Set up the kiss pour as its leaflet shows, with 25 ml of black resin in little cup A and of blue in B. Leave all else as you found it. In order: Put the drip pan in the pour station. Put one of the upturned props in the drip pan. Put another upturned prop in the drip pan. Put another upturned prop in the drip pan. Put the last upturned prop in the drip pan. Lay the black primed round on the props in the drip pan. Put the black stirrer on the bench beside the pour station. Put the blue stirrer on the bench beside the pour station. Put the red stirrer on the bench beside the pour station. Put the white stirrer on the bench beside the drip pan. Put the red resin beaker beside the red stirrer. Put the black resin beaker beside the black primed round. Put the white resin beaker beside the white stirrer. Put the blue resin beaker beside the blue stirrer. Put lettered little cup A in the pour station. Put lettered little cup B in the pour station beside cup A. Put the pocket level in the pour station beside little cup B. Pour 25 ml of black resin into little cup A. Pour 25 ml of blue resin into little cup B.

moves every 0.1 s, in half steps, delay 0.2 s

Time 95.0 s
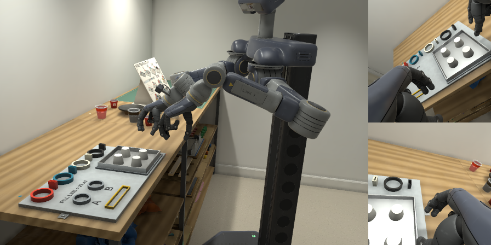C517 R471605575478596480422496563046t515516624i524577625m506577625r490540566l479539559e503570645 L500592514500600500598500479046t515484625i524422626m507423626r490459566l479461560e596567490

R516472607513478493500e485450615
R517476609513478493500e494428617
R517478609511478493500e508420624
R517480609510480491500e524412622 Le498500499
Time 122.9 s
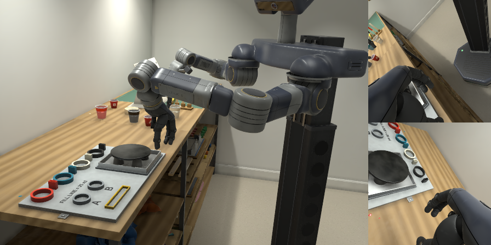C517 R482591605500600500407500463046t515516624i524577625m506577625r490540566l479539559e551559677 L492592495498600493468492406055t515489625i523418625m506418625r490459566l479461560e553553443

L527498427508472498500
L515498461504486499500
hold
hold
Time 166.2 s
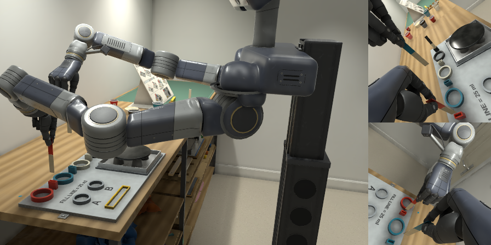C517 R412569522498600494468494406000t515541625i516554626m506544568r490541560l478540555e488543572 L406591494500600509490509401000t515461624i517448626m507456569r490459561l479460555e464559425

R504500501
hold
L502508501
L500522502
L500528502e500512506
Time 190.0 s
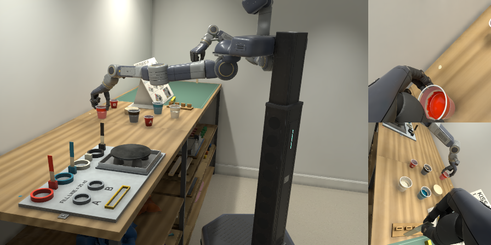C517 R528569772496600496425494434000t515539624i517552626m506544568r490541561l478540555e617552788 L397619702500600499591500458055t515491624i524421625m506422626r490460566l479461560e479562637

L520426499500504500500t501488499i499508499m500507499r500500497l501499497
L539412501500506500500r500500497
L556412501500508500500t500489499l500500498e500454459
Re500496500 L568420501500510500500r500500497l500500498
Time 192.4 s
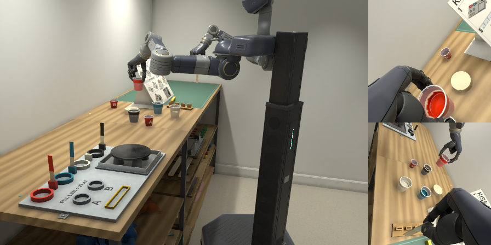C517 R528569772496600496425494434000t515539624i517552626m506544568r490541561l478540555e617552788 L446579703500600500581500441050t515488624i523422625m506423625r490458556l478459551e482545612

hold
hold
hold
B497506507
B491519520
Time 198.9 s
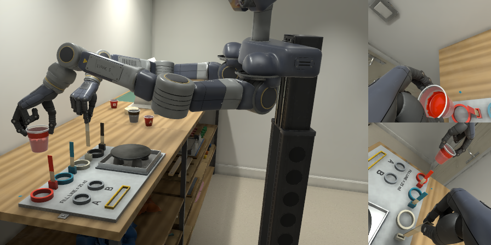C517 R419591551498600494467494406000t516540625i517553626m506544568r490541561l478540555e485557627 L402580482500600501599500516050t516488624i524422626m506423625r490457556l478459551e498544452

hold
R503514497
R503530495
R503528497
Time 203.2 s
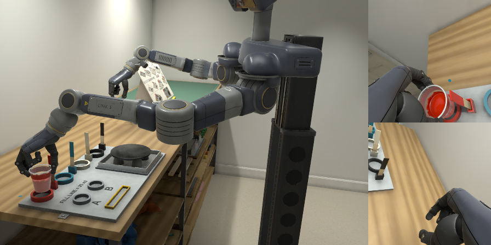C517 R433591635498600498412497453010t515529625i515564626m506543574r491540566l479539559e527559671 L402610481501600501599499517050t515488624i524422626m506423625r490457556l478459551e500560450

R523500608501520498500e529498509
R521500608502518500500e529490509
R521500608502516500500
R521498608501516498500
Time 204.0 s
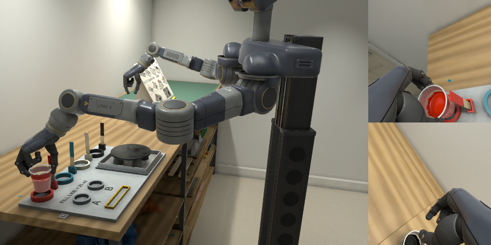C517 R442592682500600499402500478010t515529625i515564626m506543574r491540566l479539559e540559675 L402610481501600501599499517050t516488624i524422625m506423625r490457556l478459551e500560450

R504498509
hold
hold
R501498498
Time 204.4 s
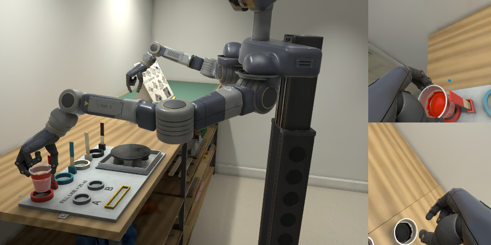C517 R443592690500600500402500481010t515529625i515564626m506543574r491540566l479539559e540558676 L402610481501600501599499517050t516488624i524422625m506423625r490457556l478459551e500560450

hold
L503498497
hold
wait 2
L501508498
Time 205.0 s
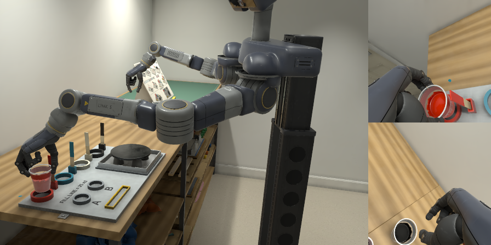C517 R443592690500600500402500481010t515529625i515564626m506543574r491540566l479539559e540558676 L402610480501600501599499517050t516488624i524422625m506423625r490457556l478459551e500560450

L501516496
L501520496
L503520497
L504518499498500500500
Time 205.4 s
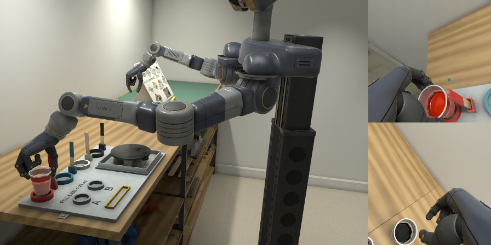C517 R443592690500600500402500481010t515529625i515564626m506543574r491540566l479539559e540558676 L402612480501600501599499517050t516488624i524422625m506423625r490457556l478459551e500561450

L502514500
L502508500
hold
Lt500488499
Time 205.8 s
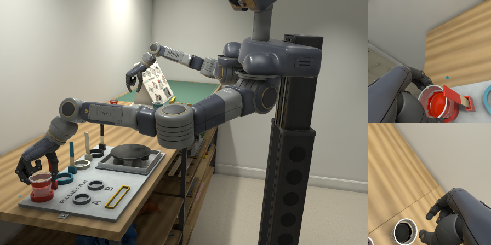C517 R443592690500600500402500481010t515529625i515564626m506543574r491540566l479539559e540558676 L402616480500600500599500517050t516488624i524422625m506423625r490457556l478459551e500563451

hold
hold
Rt499496501i500506501m500500504
Rt499484502i500520502m499505522
Rt499469501i505532501m497528544
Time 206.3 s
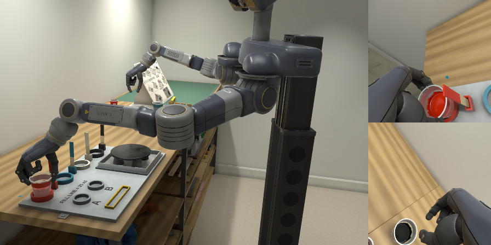C517 R443592690500600500402500481010t515529625i515565626m506543574r491540566l479539559e540558676 L402616480500600500599500517050t516488624i524422625m506423625r490457556l478459551e500563451

Rt500465498i505530499m498548546
Rt501473496i506523496m500557528
Ri505511497m503536508
Rm502520500
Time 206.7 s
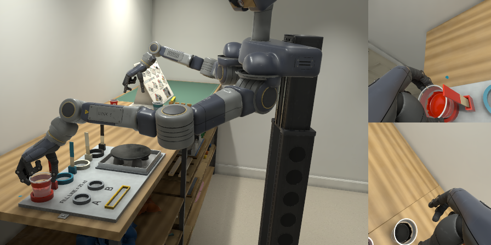C517 R443592690500600500402500481075t515497626i520598627m503576623r491540566l479539559e540558676 L402616480500600500599500517050t516488624i524422625m506423625r490457556l478459551e500563451

Ri502504499
hold
R501502498t500509501i500496500m500495500 Lt500492500i500504500m500503500
R501518498i500496501m500495500 Lt500498500i500501500m500501500
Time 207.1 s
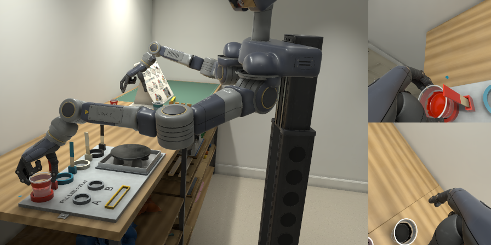C517 R443592690500600500402500481096t515488623i523604625m506605625r491540566l479539559e540558676 L402616480500600500599500517050t516488624i524422625m506423625r490457556l478459551e500563451

R501536496i500493501 Lt500501500i500499500m500499500
R501548498i500496500m500495500 Lt500502500i500498500m500498500
R501554498t500504501i500498500m500499500 Lt500503500i500496500m500496500
R503548497t500500501i501500500m500496500 Lt500505500i500493500m500493500r500500501l500500501
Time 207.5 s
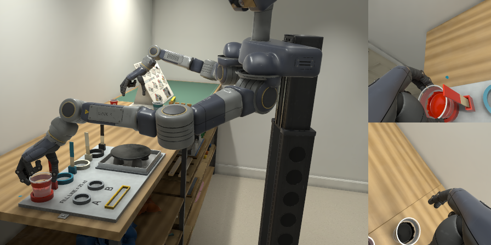C517 R443597689500600500402500481088t515497624i523599626m506601625r491540566l479539559e540560675 L402616480500600500599500517053t516490625i524421625m506422626r490457556l478459551e500563451

R503536497500500502500i500499500e500518498 Lt500511500i500488500m500487500r500503503l500500503
R501516498t500499500e500502500 Lt500507500r500502506l500501503
R501502498e496496501 L503490497r500501504l501502506
R504496499500500500500e496500499 L503462497r500500503l501501503e498478499
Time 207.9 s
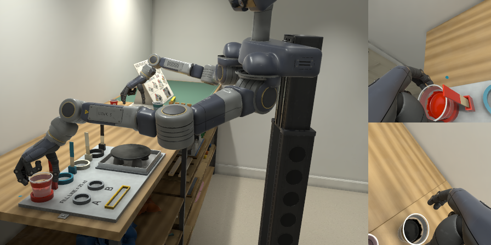C517 R443607689500600500402500481084t515497625i523596626m506596625r491540566l479539559e541566675 L402616480500600500599499517074t516499625i524410626m506410626r490459559l478459553e500563451

L510434498500502500500t499500500r500500502l500500503e502462491
L532418496500508500500r500500502l500500502
R501498498 L555418497500512500500r500500502
L575430494500512500500r500500502
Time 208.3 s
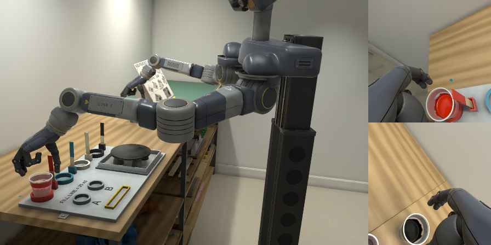C517 R443607689500600500402500481084t515498625i523596626m506596625r491540566l479539559e541566675 L404607480500600500599500516076t515499625i524408626m506408626r490459562l478460557e500559449

L583446494500512500500r500500502l501500501e552482452
Re496500499 L577466493502510500500r500500502e551486458
L561484495502506500500e540490469
L533494498l500501501e517498487
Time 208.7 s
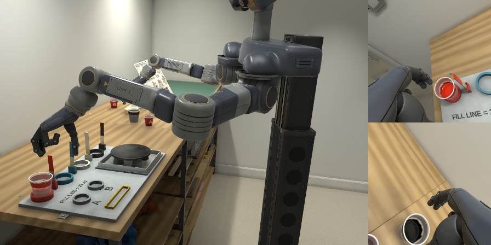C517 R443607689500600500402500481084t515498625i523596626m506596625r491540566l479539559e541566674 L421592479500600500600500506076t515499625i524408626m506408626r490459565l479460559e513553437

L510498498
L502500500
hold
hold
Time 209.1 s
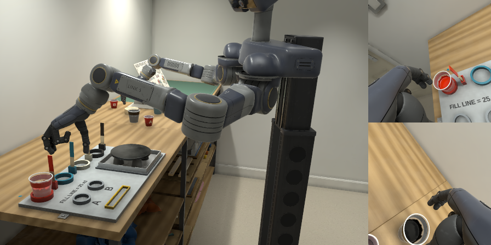C517 R443607689500600500402500481084t515498625i523596626m506596625r491540566l479539559e541567675 L425592478500600500600500505076t515499625i524408626m506408626r490459566l479461560e516552435

hold
R503498497
R503498495
hold
hold
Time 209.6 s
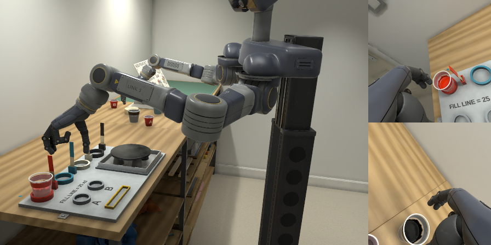C517 R443607689500600500402500481084t515498625i523596626m506596625r491540566l479539559e541567675 L425592479500600501600500505076t515499625i524408626m506408626r490459566l479461560e516552435

R502514501t500501500i500499500m501499500
R502532501t500504500i500496500m501495500
R502538501m500495500
R500536500t500504500i500496500m500495500e497514495
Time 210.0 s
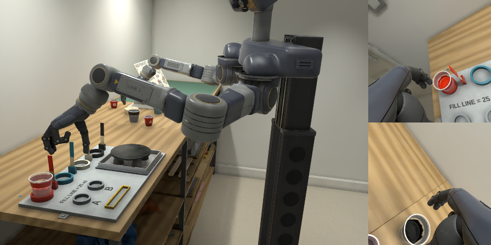C517 R443608689500600500402500481083t515498625i523596626m506596625r491540566l479539559e541567674 L425592479500600501600500505076t515499625i524408626m506408626r490459566l479461560e516552435

R502534500t500503500i500496500m500495500e497514495
R503530497t500503500i500496500m500495500e497512497
R501518498t500503500i500496500m500495500
R502504500t500503500i500496500m500495500
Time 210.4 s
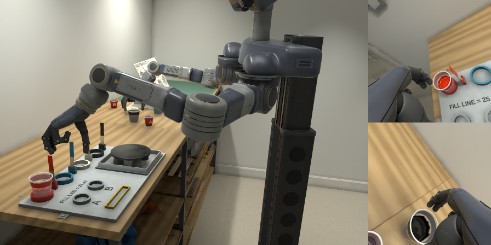C517 R443617689500600500402500481073t515502625i523591626m506590625r491540566l479539559e541571673 L425592479500600501600500505076t515499625i524408626m506408626r490459566l479461560e516552435

Rt500503500i500496500m500495500
Rt500503500i500496500m500495500
Rt500503500i501496500m500495500
Rt500503500i501496500m500495500
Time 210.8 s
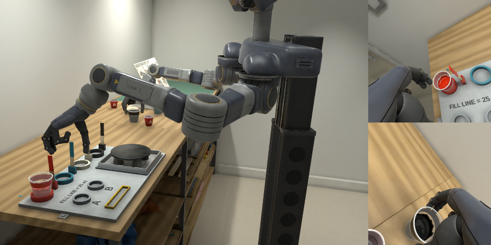C517 R443619689500600500402500481064t515506625i523586626m506584625r491540566l479539559e541572673 L425592479500600501600500505076t515499625i524408626m506408626r490459566l479461560e516552435

Rt500504500i500495500m500495500
Ri500495500m500495500
Rt499499500i500495500m500500499
Ri500495500
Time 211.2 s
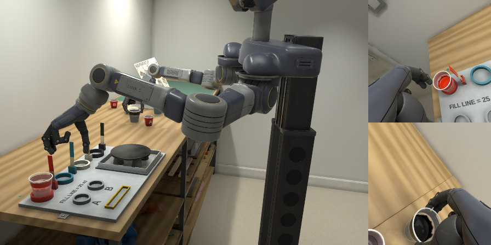C517 R443619689500600500402500481056t516509625i524580626m506579626r491540566l479539559e541572673 L425592479500600501600500505076t515499625i524408626m506408626r490459566l479461560e516552435

Rt500504500i500499500m500497499
Rt501511499i499498499m500495499r499501498l500500498
R501496496t501515499i499497499m500493499r500500497
R498486482t501513499i499496499l501500497
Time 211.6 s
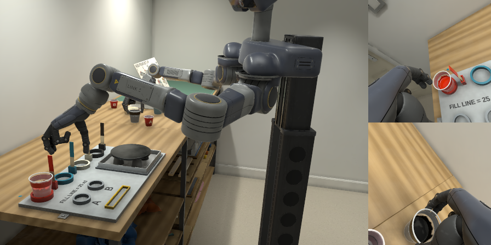C517 R443619689500600500402500481056t515507625i524577626m506578625r491540566l479539559e541572673 L425592479500600501600500505076t515499625i524408626m506408626r490459566l479461560e516552435

R493472465500498500500t500512499i500494499m500492499r500500497
R488468437500496500500r500500497l501501498
R485468409500496500500i500494500l500500498e494490501
R488466396500496500500r500500497l500500498e495482503
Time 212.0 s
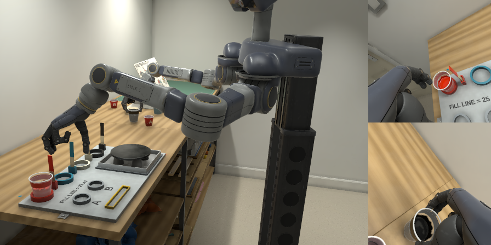C517 R441616684500600500402500480052t516511624i524577625m506577625r490540562l479539556e541571673 L425592479500600501600500505076t515499625i524408626m506408626r490459566l479461560e516552435

R493462397500496500500e490480502
R495462398500496500500r500500497l500501498e486480501
R499462397498496500500e482480500
R501460397498496500500e477478500
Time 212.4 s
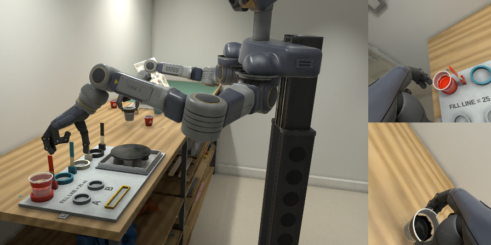C517 R439608662500600500403500477051t516511624i524577626m507576625r491540559l479539554e540567674 L425592478500600501600500505076t515499625i524408626m506408626r490459566l479461560e516552435

R503460398500496500500t501512499r499501498l500501498e470474497
R505460398500496500500e466474494
R505460398500496500500e466472494
R507462397498496500500r500502499l500501499e456472488
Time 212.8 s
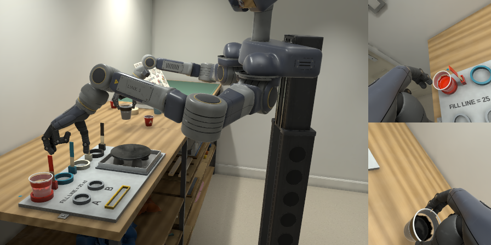C517 R439600639500600500403500474051t516511624i524577626m507576625r490540557l479541552e535561674 L425592479500600501600500505076t515499625i524408626m506408626r490459566l479461560e516552435

R507462397498496500500e451474483
R507462397500496500500e448470482
R507466397500496500500e440468474
R507470395500496500500e439470470
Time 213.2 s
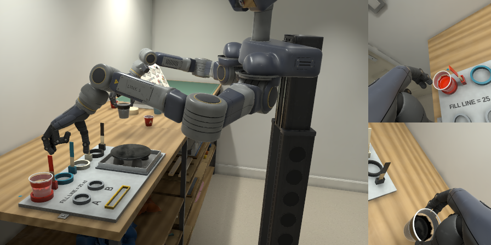C517 R439593620500600500404500472051t516511624i524577626m507576625r490542556l478542551e528557672 L425592478500600501600500505076t515499625i524408626m506408626r490459566l479461560e516552435

R505470396500496500500e432470459
R502478394500496500500e431476453
R498484393498494500500e431476445
R492496395498494500500
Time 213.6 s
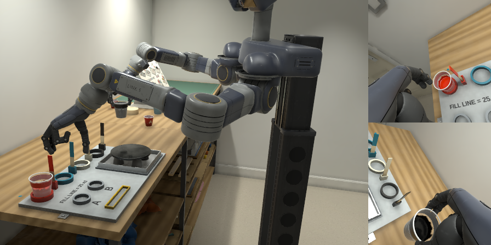C517 R440586594500600500405500469051t516511624i524577626m507576625r490542556l478542551e511548662 L425592478500600501600500505076t515499625i524408626m506408626r490459566l479461560e516552435

R483512399500496500500
R470536415500496500500
R460558432498496500500e452524440
R451574461498496500500e467534457
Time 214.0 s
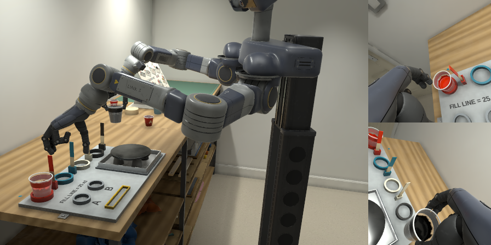C517 R438586573500600500406500466051t516511624i524577626m507576625r490542556l478542551e499546652 L425592478500600501600500505076t515499625i524408626m506408626r490459566l479461560e516552435

R449582484e480542470
R455576501500498502500
R463562509
R480534509
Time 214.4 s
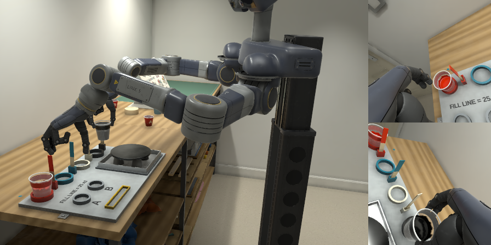C517 R428601563501600500407501463051t516511624i524577626m507576625r490542556l478542551e491553642 L425592478500600501600500505076t515499625i524408626m506408626r490459566l479461560e516553435

R496510507
hold
hold
hold
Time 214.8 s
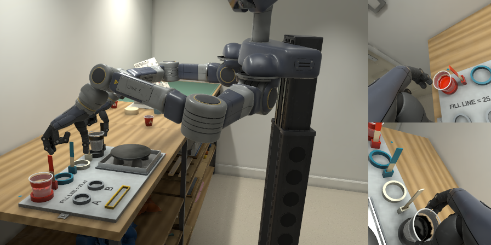C517 R422610564500600500407500463051t516511624i524577626m507576625r490542556l478542551e491558640 L425592478500600501600500505076t515499625i524408626m506408626r490459566l479461560e516553435

hold
R500500502
R501500504
hold
hold
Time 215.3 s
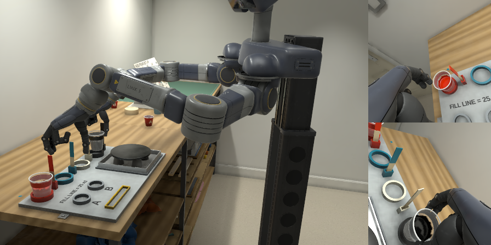C517 R422610564500600500407500463051t516511624i524577626m507576625r490542556l478542551e491558640 L425592478500600501600500505076t515499625i524408626m506408626r490459566l479461560e516553435

hold
R498504500502500501500t499511499m500493498r500501500
R496510499503500503500
R498516499503500503500
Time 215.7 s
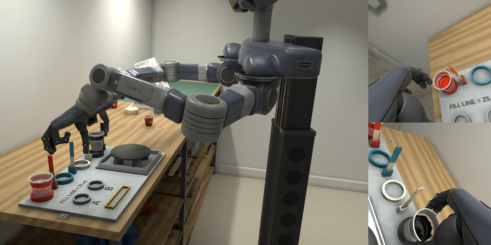C517 R422610564500600500407500463051t516511624i524577626m507576625r490542556l478542551e491558640 L425592478500600501600500505076t515499625i524408626m506408626r490459566l479461560e516553435

R502518500
R502520501
R502520501
R502512501
